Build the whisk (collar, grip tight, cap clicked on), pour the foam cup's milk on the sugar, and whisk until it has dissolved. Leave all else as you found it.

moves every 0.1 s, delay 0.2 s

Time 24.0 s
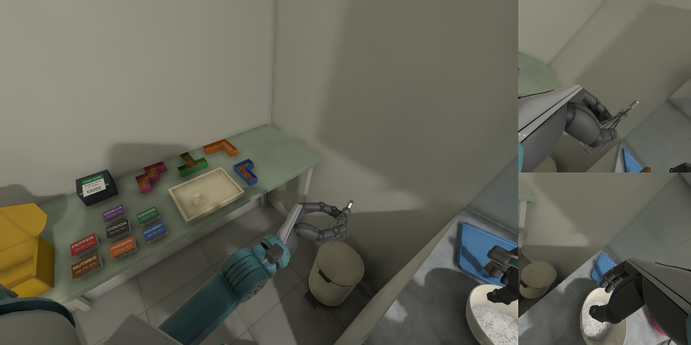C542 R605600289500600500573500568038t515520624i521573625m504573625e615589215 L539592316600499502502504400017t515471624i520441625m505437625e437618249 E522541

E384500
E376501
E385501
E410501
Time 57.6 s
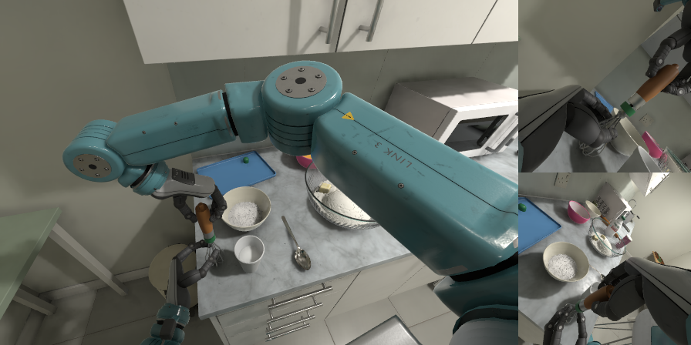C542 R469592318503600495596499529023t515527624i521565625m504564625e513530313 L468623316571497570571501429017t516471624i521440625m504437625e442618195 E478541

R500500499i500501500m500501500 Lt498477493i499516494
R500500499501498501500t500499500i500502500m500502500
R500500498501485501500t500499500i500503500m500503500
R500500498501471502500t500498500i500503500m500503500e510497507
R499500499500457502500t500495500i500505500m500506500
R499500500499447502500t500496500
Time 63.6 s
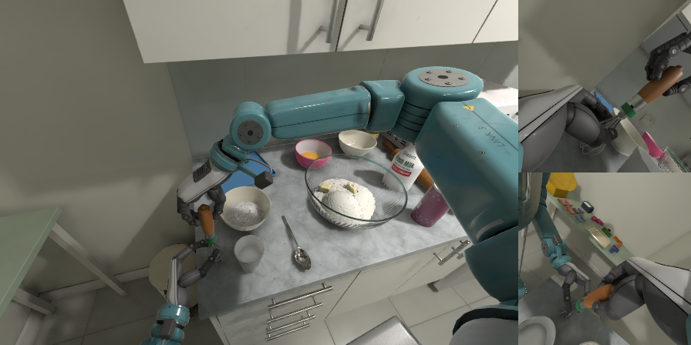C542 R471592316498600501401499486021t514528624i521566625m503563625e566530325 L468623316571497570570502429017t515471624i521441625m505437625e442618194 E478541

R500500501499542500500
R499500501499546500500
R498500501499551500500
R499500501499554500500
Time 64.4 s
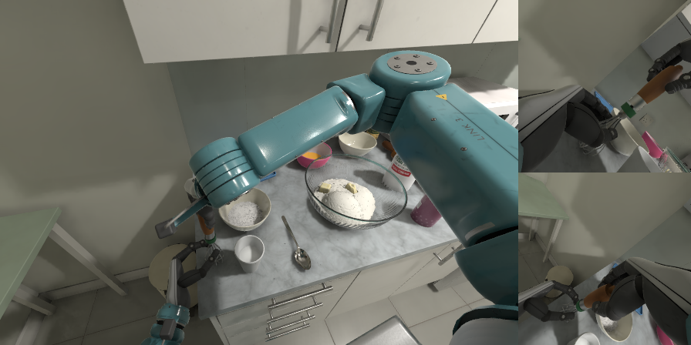C542 R471592316497600499473500596021t514528624i522566625m504563625e543529325 L468623316571497570571502429017t515471624i521441625m505437625e442618194 E478541

R500501500499554499500e454483481
R500500500499554499500e459477478
R500500500499555499500t504516495e466488481
R499500500499555500500e476516492
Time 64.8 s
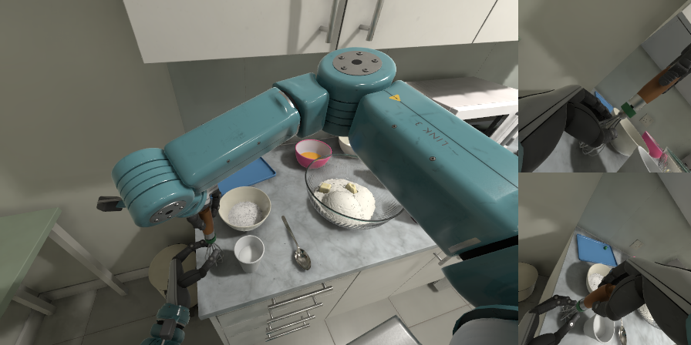C542 R471591316497600499540502592021t514528624i522566625m504563625e524523318 L468622316571497570571502429017t515471624i521441625m505437625e442618194 E478541

R500500500499544500500
R500501498499526499500e488500493
R500501498500516499500e485461478
R500500500500514500500e486458476
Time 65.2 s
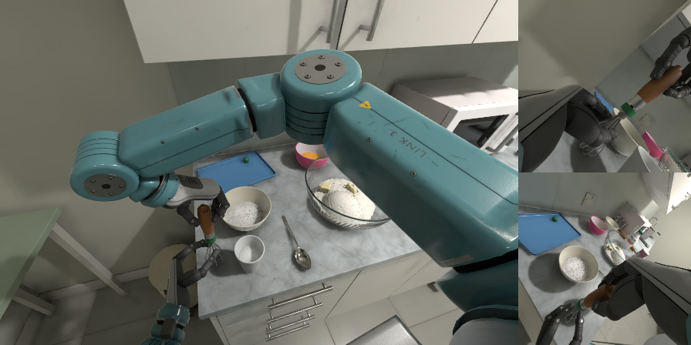C542 R471592316498600499589502545021t515528624i522566625m504563625e516527315 L468623315571497570571501429017t515471624i521441625m505437625e442618194 E478541

R500499503500511501500
hold
R500500501500501500500
Lt501476492m500510496
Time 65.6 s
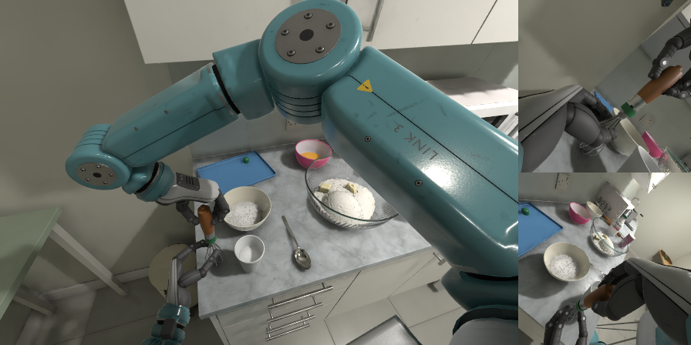C542 R471592316498600500596502529021t516528624i522566625m504563625e513517309 L468623316571497570571502429017t515471624i521441625m505437625e442618195 E478541

hold
Rt502512497i499492498m500496499
Rt501503499i500498499m500499499
Rt500499500i500501500m500501500
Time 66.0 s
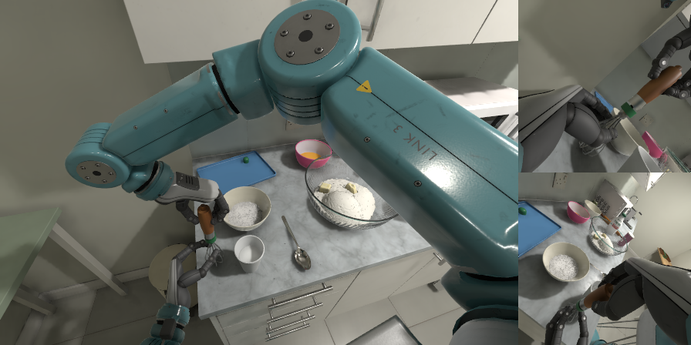C542 R470592316498600500596502529022t515528624i522566625m504563625e513517309 L468623316571497570571502429017t516471624i521441625m505437625e442618195 E478541

R500500500t500499500i500501500m500501500
Rt500498500i500502500m500502500
Rt500498500i500502500m500503500
Rt500495500i500505500m500508500
hold
Ri499502500
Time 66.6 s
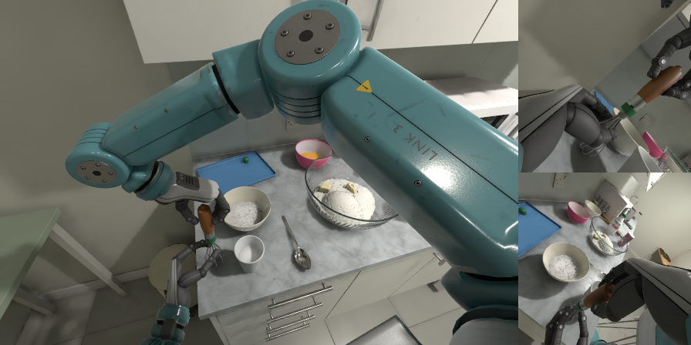C542 R470592316498600500596502529028t515525624i522569625m504566625e513517309 L468623316571497570571502429017t516471624i521441625m505437625e442618195 E478541

hold
hold
hold
R500500500500497500500
R500500500500484500500e507505507
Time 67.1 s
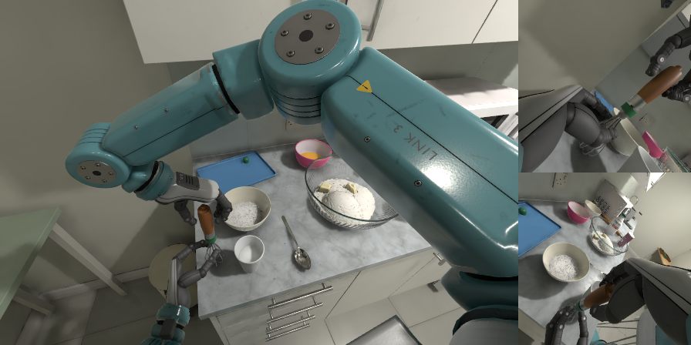C542 R470592316498600500596502529036t515521624i521572625m504573625e513517309 L468623316571497570571502429017t516471624i521441625m505437625e442618195 E478541

R500500500500469500500e515512515
R500500501501455500500e521512518
R500499501501446500500
R500500500501442500500
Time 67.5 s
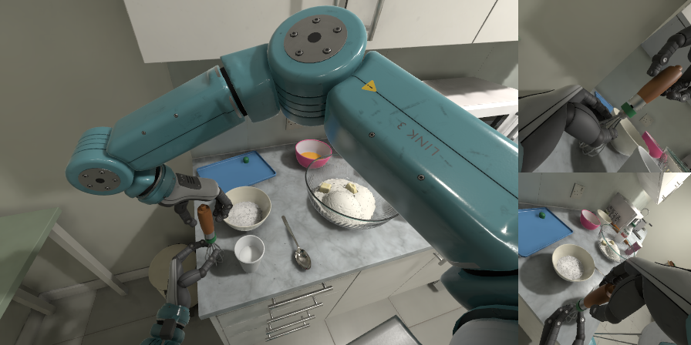C542 R470591316498600499582502557036t515521624i521572625m504573625e518520314 L468623315571497570571502429017t516471624i521441625m505437625e442618194 E478541

R500500500501441501500
R500500501501441501500
R500500501501441501500
R501500500502441500500e554500512
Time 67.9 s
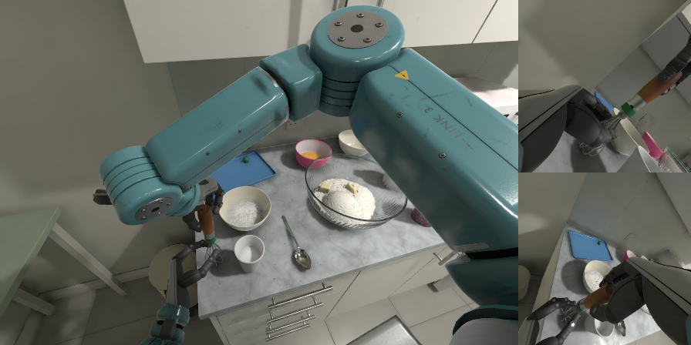C542 R470591316498600499512501599036t515521624i521572625m504573625e533517319 L468623316571497570571502429017t516471624i521441625m505437625e442618195 E478541

R501500499502441500500
R500500500501443500500e551504505
R500501501500446500500
R500500502500455501500e527499498
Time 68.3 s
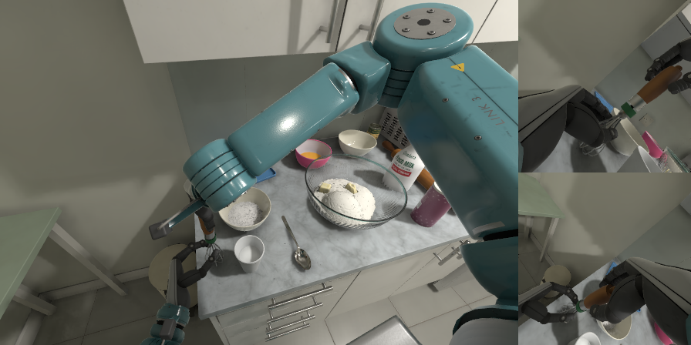C542 R470592316498600500433499574036t515521624i521572625m504573625e555518323 L468623316571497570571502429017t516471624i521441625m505437625e442618195 E478541

R500500502500464501500
R500500501500468500500
R499499501501469500500
R499500502501468501500e506529508
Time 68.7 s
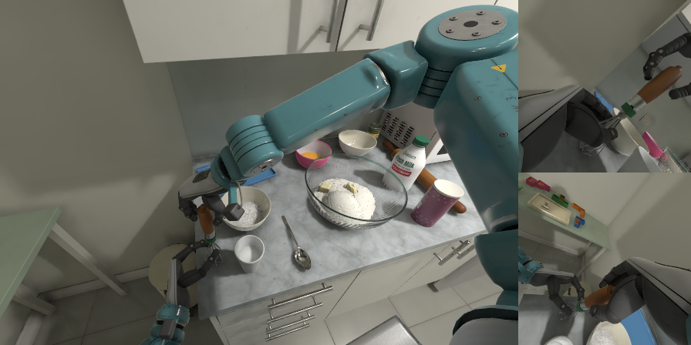C542 R471591316498600499402499521036t515521624i521572625m504573625e563517322 L468623315571497570571502429017t516471624i521441625m505437625e442618194 E478541

R499500501501467501500e507549512
R501501500500466500500e502552510
R501501500501461500500e489548507
R500501500502453500500
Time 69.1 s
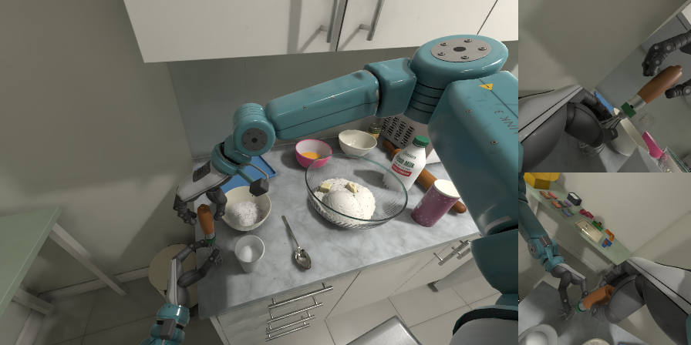C542 R470591316498600500403498475036t515521624i521572625m504573625e564533326 L468622315571497570571502429017t516471624i521441625m505437625e442617194 E478541

R500502500501445500500
R499499501501441500500
R499500500501446500500
R499500500502457500500e457498494
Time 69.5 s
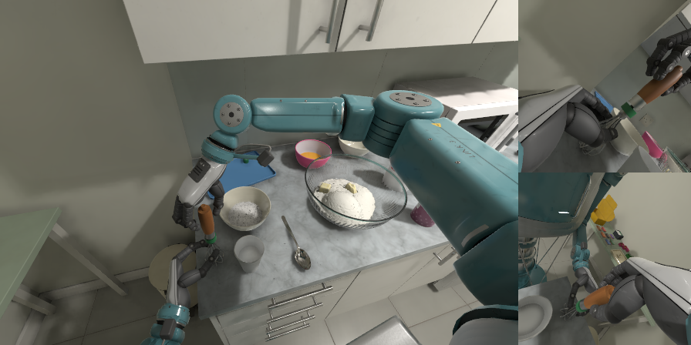C542 R471592316498600499443498418036t515521624i521572625m504573625e549545327 L468623316571497571571502429017t516471624i521441625m505437625e442618194 E478541

R500500500502471500500
R500500501502486500500
hold
hold
